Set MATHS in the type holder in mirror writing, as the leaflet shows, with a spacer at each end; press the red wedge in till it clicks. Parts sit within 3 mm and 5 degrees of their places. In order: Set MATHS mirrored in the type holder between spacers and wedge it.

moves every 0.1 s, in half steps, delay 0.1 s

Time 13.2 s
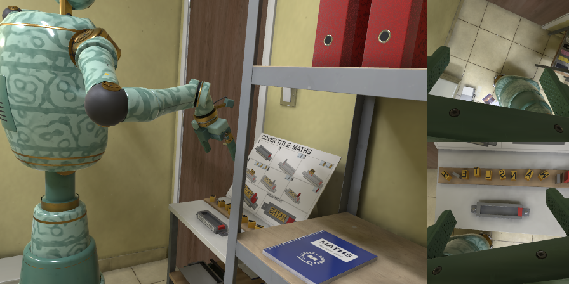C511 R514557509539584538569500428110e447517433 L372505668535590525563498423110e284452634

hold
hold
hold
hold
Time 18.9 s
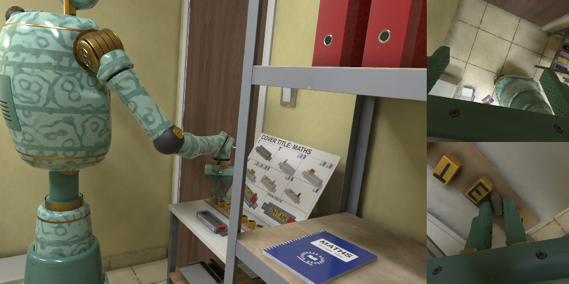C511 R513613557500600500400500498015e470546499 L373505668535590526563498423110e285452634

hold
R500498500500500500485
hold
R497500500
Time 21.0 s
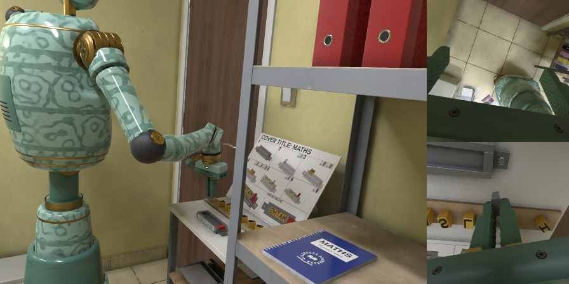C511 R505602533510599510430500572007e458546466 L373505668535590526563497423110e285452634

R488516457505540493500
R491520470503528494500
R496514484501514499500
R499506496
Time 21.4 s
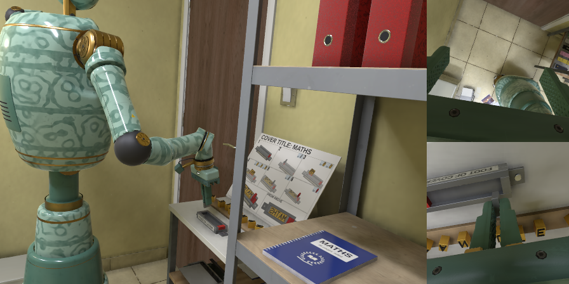C511 R503605524516598509451500587007e452546460 L373505668535590526563497423110e285452634

hold
hold
hold
R497502503499500499500
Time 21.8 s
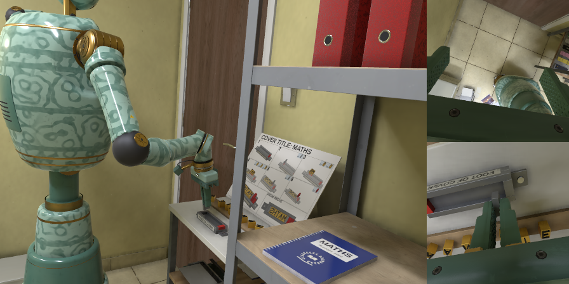C511 R503606524516598509451500587007e452546460 L373505668535590526563497423110e285452634

R496506504
R494508505499498499500
R497510503
R500512500
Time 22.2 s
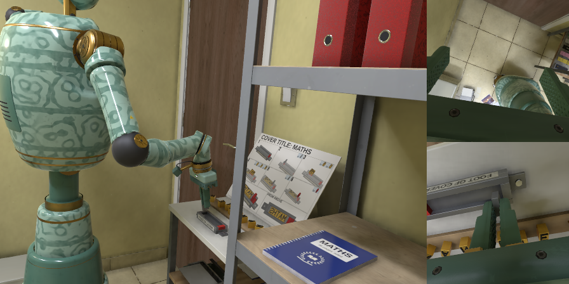C511 R502607525517598509451501587007e451547461 L373505668535590526563498423110e285452634

R500512500
R500510500e490506504
R500510500
R497508497
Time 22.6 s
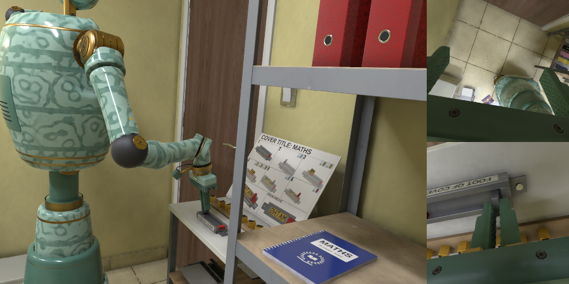C511 R502610525517598509451501587007e450548462 L373505668535590526563498423110e285452634

R494504497499500501500
R497504497495500510500
R500504500491500519500
R500506500488500522500
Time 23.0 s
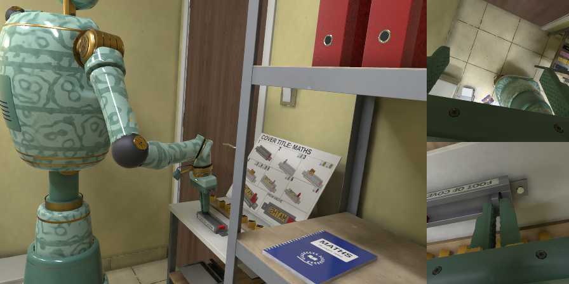C511 R502611525510599505450500587007e452548465 L373505668535590526563498423110e285452634

R500506503489500518500
R500506503492500512500
R500506503
R501506501
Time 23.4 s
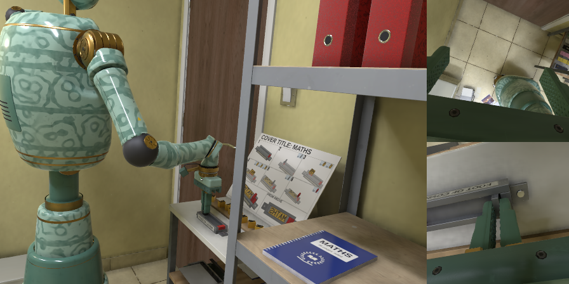C511 R502612525500600499450501587007e456549470 L373505668535590526563498423110e285452634

hold
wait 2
R501500499
hold
hold
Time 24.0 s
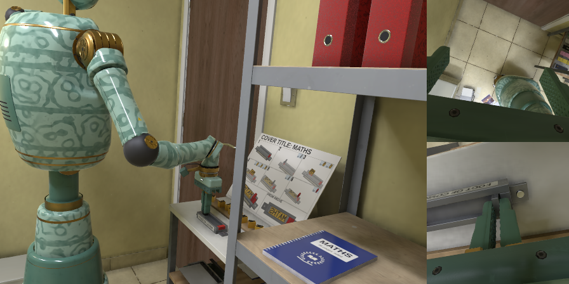C511 R502612525500600500450501587007e456549470 L373505668535590526563497423110e285452634

R500500500
R500500500500500500510
R500500500500500500507
hold
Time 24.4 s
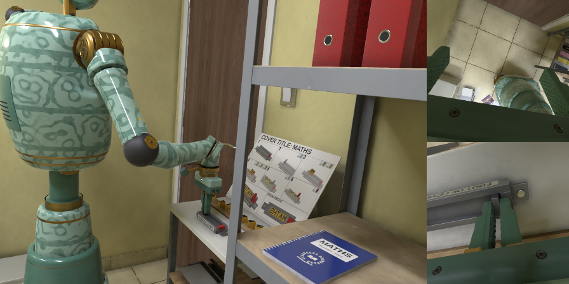C511 R502612525500600499450501587017e456549470 L373505668535590526563497423110e285452634

R499490501500498500500
R499476501499496501500
R500468500497484506500
R499470499493468510500
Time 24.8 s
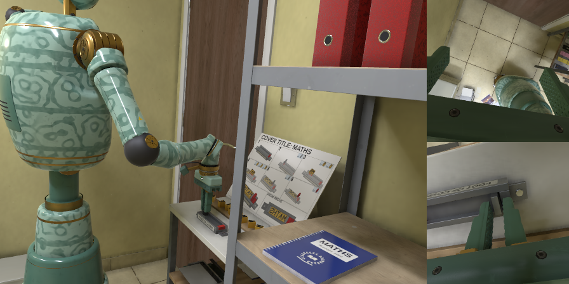C511 R502609526500600499448501586014e458547469 L373505668535590526563497423110e285452634

R501472499488456514500
R504472499487452515500
R511472500487448515500
R514476501485448514520
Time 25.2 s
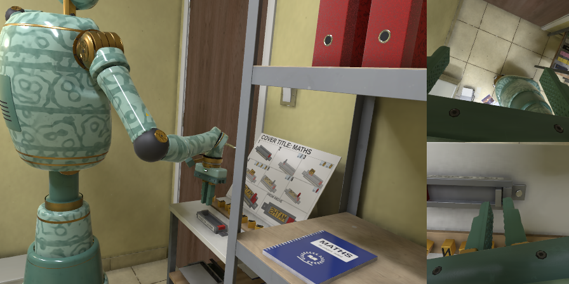C511 R503603525492599490424501565014e465544473 L373505668535590526563498423110e285452634

R520478501483448511500e529492541
R524482502481448509500
R525486507480448508500
R528490507480450505500
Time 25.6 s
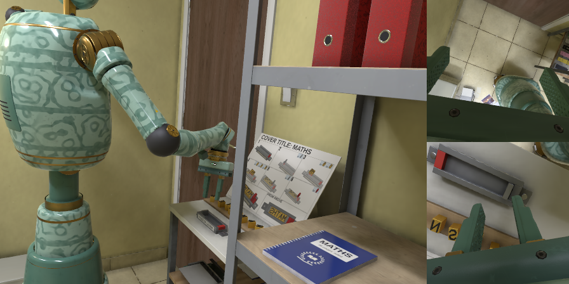C511 R507599526492596474405500532034e471542481 L373505668535590526563498423110e285452634

R529494505480450502500
R529496505480448502500
R529496505479448501500
R531498507479448498500
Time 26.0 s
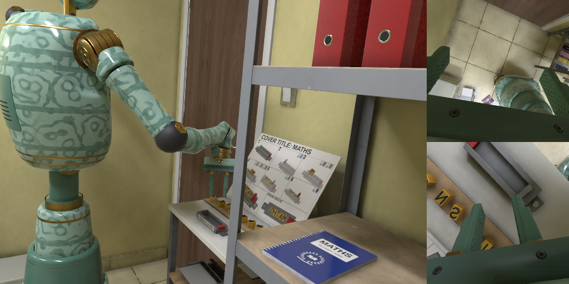C511 R513598527502591459400500495034e474541489 L373505668535590526563498423110e285452634

R532500508482448495500
R531500510483448494500
R531500510482448492500
R532500511482448489500
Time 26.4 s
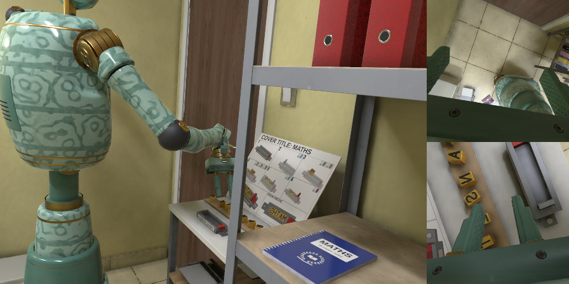C511 R520598529522584451409500459034e475541492 L373505668535590526563498423110e285452634

R531504510485452489500
R524510508489462491500
R515510505495476494500
hold
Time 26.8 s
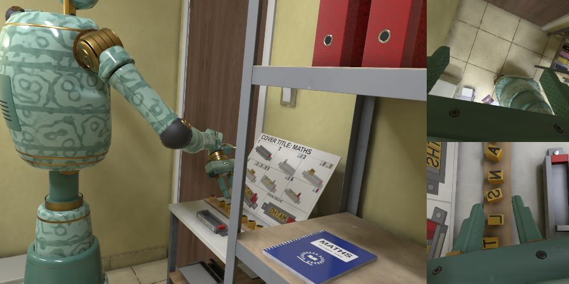C511 R526599531543577453426500433034e476540491 L373505668535590526563498423110e285452634

R501500501500496500500
hold
hold
R501502499
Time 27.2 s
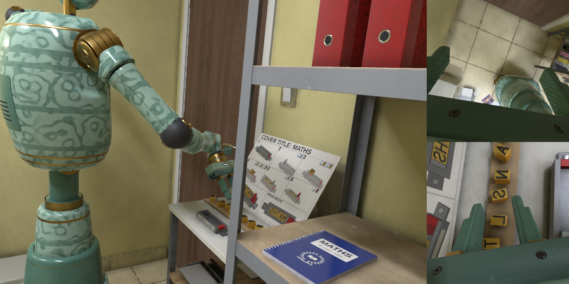C511 R526600532545577454428500430034e476539491 L373505668535590526563497423110e285452634

R507518490
R515536481501502499500
R519544474
R522544474
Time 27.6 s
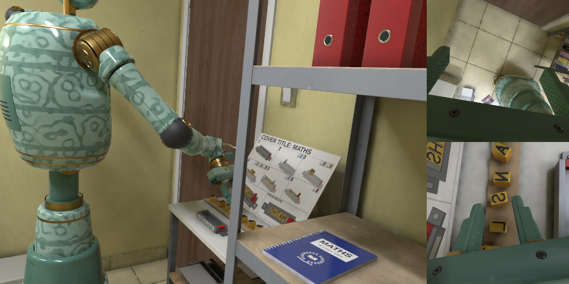C511 R529606528544577454428500431034e476539491 L373505668535590526563497423110e285452634

R519536480
R513524485
R506512492
hold
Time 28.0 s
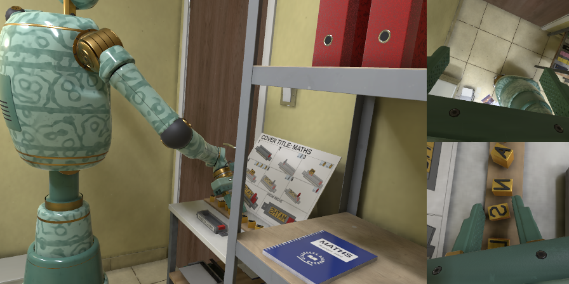C511 R532611525545577454428500431034e476540492 L373505668535590526563497423110e285452634

hold
R500500500500500500482
hold
hold
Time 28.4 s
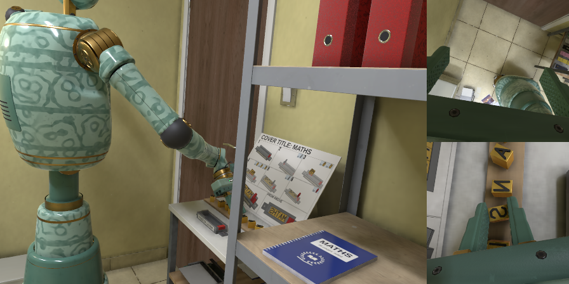C511 R532612525545577454428500431023e476540492 L373505668535590526563497423110e285452634

hold
hold
R500500500500500500490
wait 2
R500480500
R497462500
R492452497501502499500
R479456495503508494500
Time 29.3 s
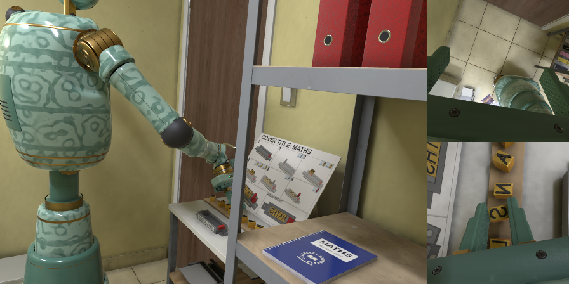C511 R531606525545577454428501431023e477538488 L374505668535590526563498423110e285452634

R451462491506514492500
R421474488508520488500
R400490483511526485500
R395502480509528483500
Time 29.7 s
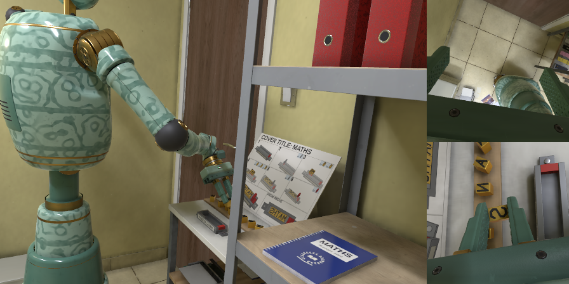C511 R517600523545576454420512441023e472541480 L373505668535590526563497423110e285452634

R414514484508522488500
R442518491503516492500
R472514496502508496500
R490506498
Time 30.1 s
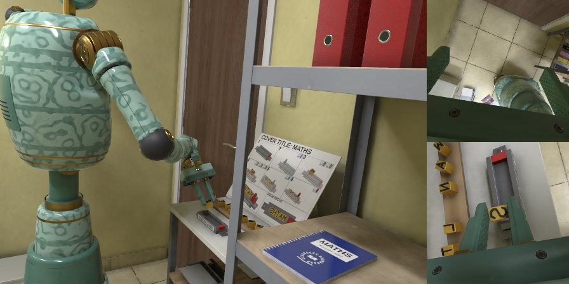C511 R504603520545575451415519452023e465546477 L373505668535590526563497423110e285452634

hold
hold
R500500500
R500504500
R500508500
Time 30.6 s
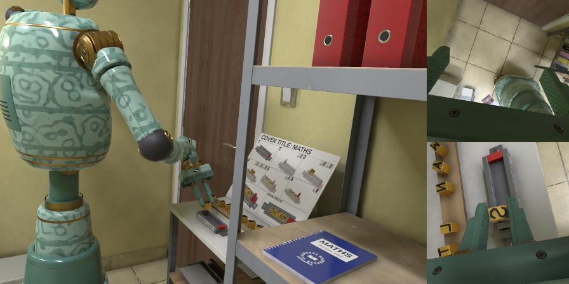C511 R504603520545575451415520452023e464546477 L373505668535590526563498423110e285452634

R500510500
R499512499
R499512499
R499512499
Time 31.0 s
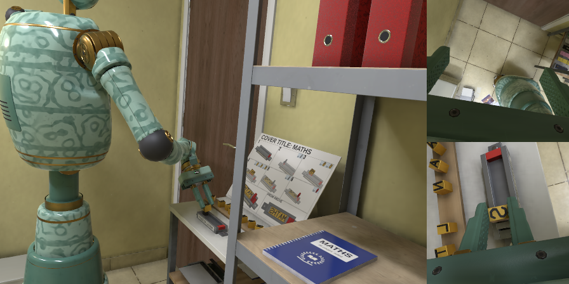C511 R504606520545575451415520452023e464546478 L373505668535590526563498423110e285452634

R499510501
R499510501
R500510500
R499506499500500503500
